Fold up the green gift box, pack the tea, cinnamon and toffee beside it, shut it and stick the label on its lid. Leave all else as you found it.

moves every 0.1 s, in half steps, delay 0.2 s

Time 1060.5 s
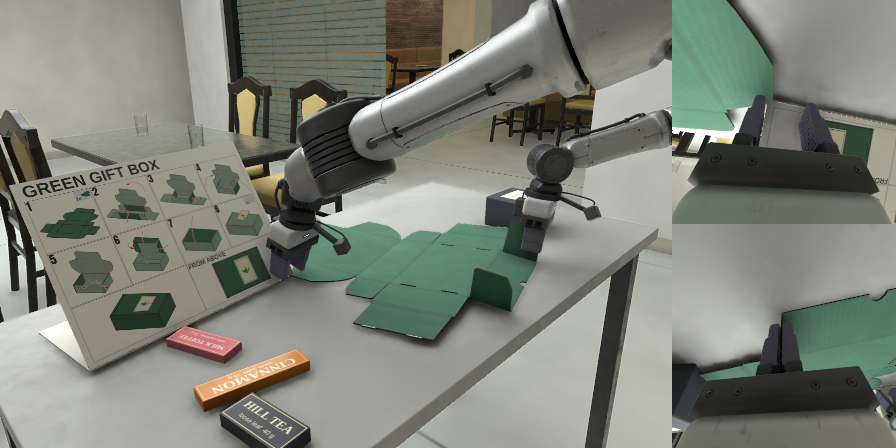C519 R595604505487599494452488413002e679531499 L469604488476596518441500419044e499528408

hold
hold
hold
hold
hold
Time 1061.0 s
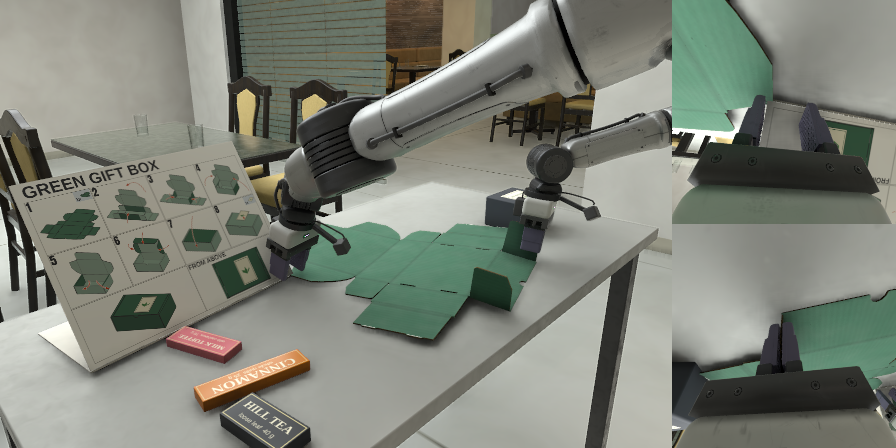C519 R595604506487599494453489413002e679531499 L469604488476596517441500419044e499528408

hold
hold
hold
hold
hold
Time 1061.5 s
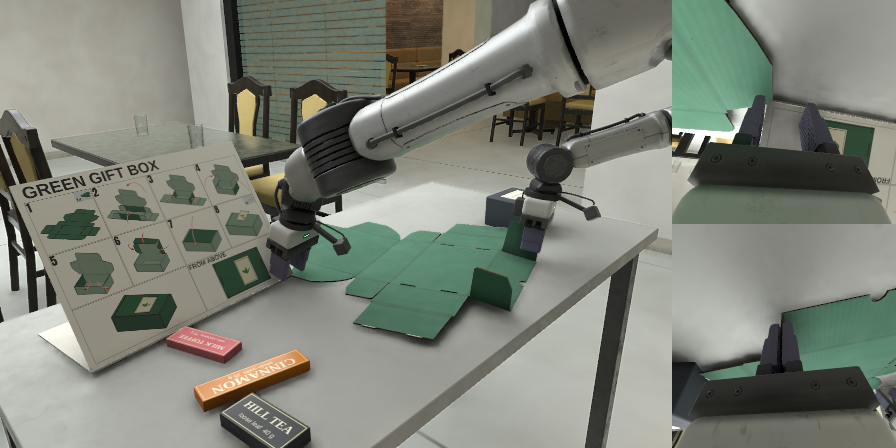C519 R595604506487599495453489413002e679531499 L469604488476596517441500419044e499528408

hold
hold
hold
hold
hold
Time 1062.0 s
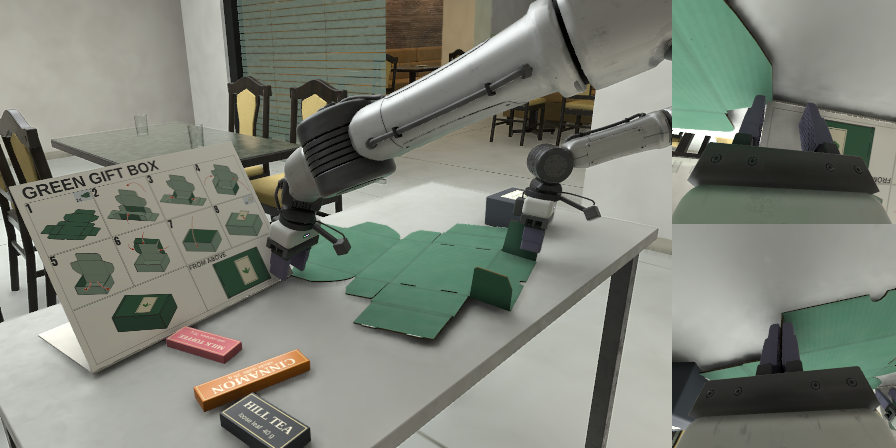C519 R595604506486599494453488413002e679531499 L469604488476596517441500419044e499528408

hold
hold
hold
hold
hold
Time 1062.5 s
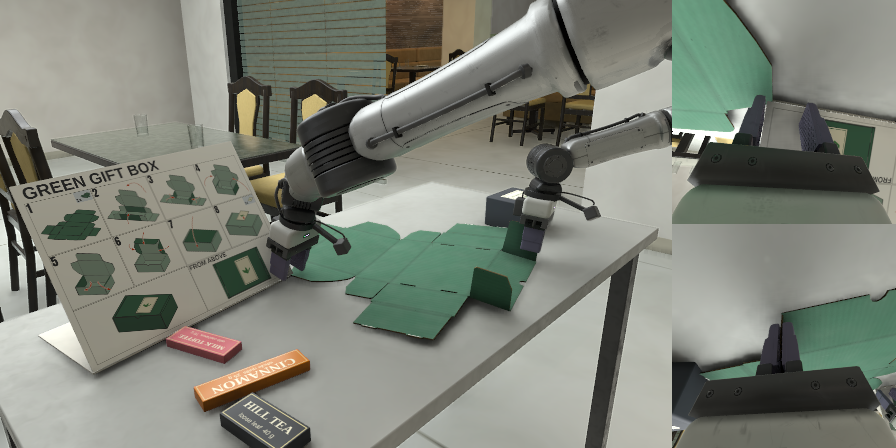C519 R595604506487599495452489413002e679531499 L469604488476596517441500419044e499528408

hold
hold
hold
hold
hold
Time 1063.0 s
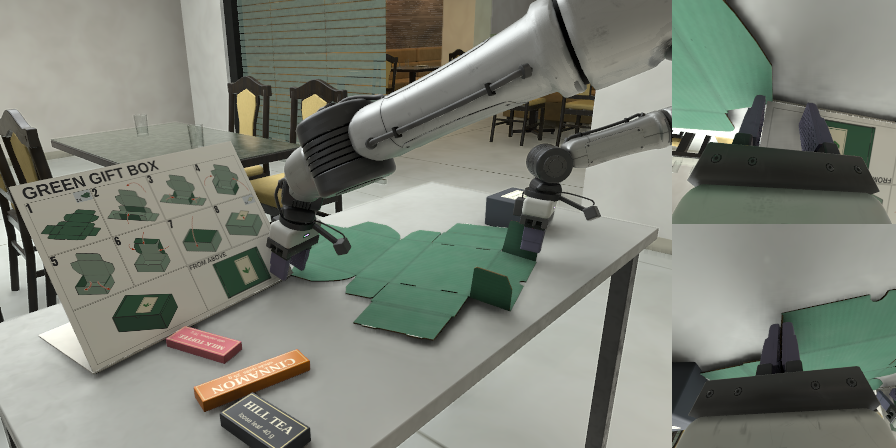C519 R595604506487599495452489413002e679531499 L469604488476596518441500419044e499528408

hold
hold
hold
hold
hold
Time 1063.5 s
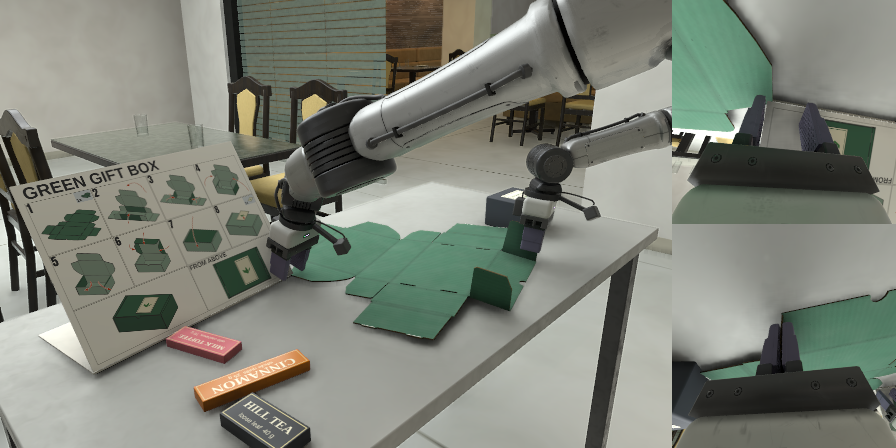C519 R595604506487599495452489413002e679531500 L469604488476596517441500419044e499528408

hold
R544510505505500486500
R544510498507502488500 L476508489500496503500
R543510489506504485500 L476506489500494503500
R541510485
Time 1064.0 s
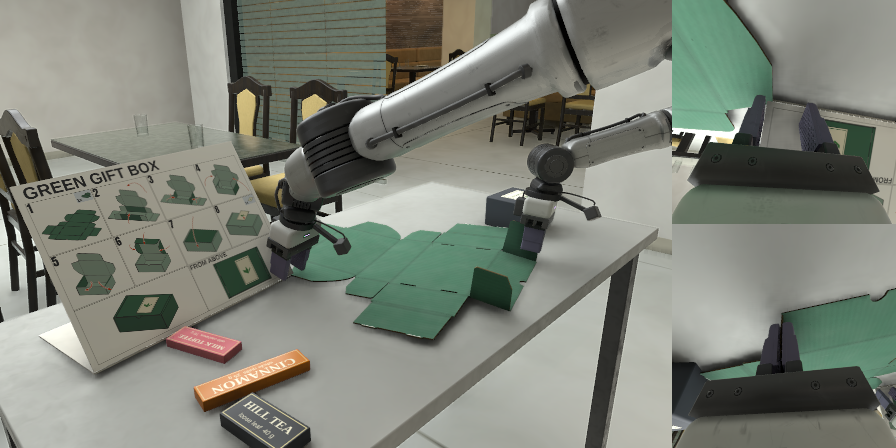C519 R596604505486599495452489413002e679531499 L469604489476596518441500420044e499528408

R537510483503504485500 L471506489500494503500
R536510482502504487500 L471508489500492503500
R536510482504504488500
R536510482 L471508489502490504500
R534510480502504487500
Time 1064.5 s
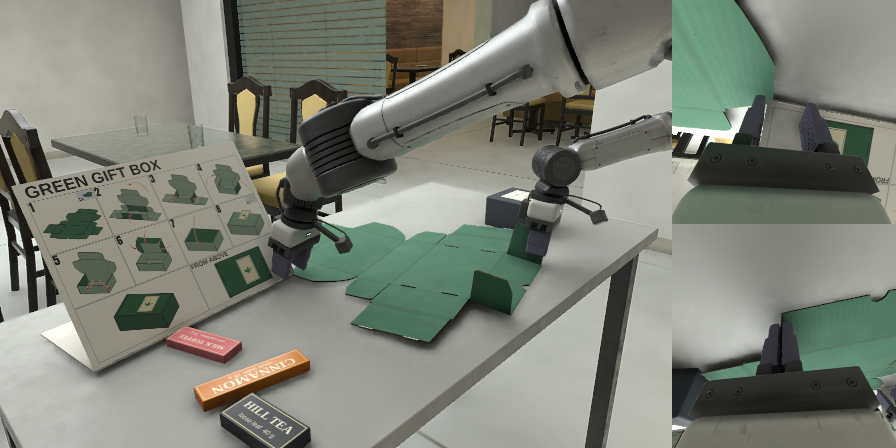C519 R596603500487599496448490415002e680532499 L470604489477596517442500419044e499528408

R534510480502504487500 L472506487502490504500
R533510479502504487500 L472508487500490503500
R531510481502504487500 L474508488500490503500
R532510487
hold
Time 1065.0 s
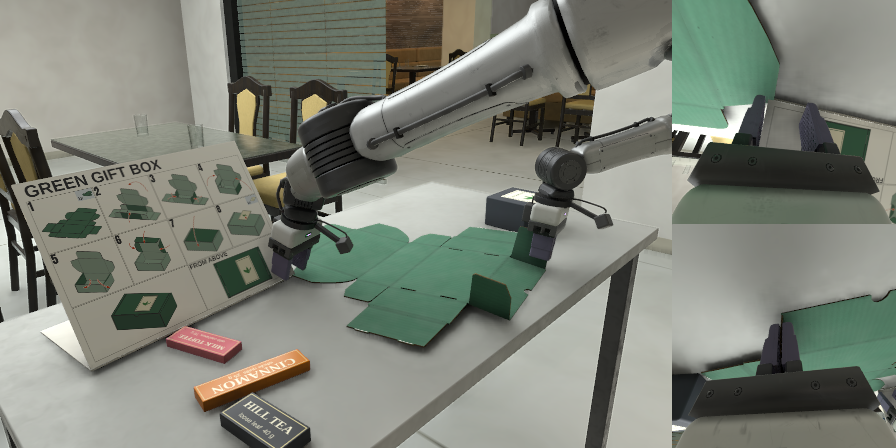C519 R597604495487599497445491417002e681533498 L469604488476596516444500417044e499528408

hold
hold
hold
hold
hold
hold
